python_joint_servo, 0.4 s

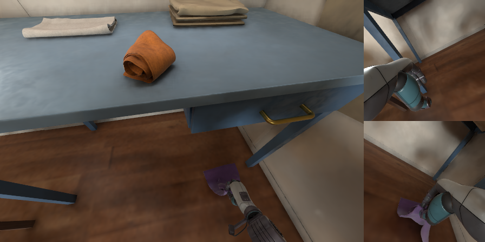R joints 2 31 -8 131 -16 -41 44, 440 -256 200, 17 0 -99, 99 -3 17, 3, tips 25 49 151, 30 74 155, 6 72 154. L joints -53 29 40 129 33 5 29, 194 541 342, 19 -6 -98, -95 -26 -17, 46, tips 21 -25 153, 30 -91 155, 6 -91 155. Torso joints 25. Base. Head 0 52. Camera 338 0 943, 62 0 -79, 0 -100 0
right.servo_j([0.039, 0.545, -0.148, 2.288, -0.275, -0.716, 0.773])
right.gripper.move(0.003)
right.move_thumb(0.025, 0.049, 0.151)
right.move_index(0.030, 0.074, 0.155)
right.move_middle(0.006, 0.072, 0.154)
left.servo_j([-0.926, 0.500, 0.694, 2.258, 0.573, 0.079, 0.501])
left.gripper.move(0.046)
left.move_thumb(0.021, -0.025, 0.153)
left.move_index(0.030, -0.091, 0.155)
left.move_middle(0.006, -0.091, 0.155)
torso.move(0.025)
base.move(0.000, 0.000, 0.000)
head.move(0.001, 0.908)

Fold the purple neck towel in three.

right.servo_j([0.039, 0.546, -0.147, 2.289, -0.275, -0.717, 0.772])
right.gripper.move(0.000)
right.move_thumb(0.023, 0.061, 0.147)
right.move_index(0.030, 0.061, 0.150)
right.move_middle(0.006, 0.068, 0.152)
left.move_thumb(0.021, -0.026, 0.153)
base.move(-0.022, 0.009, -0.002)
head.move(0.003, 0.909)
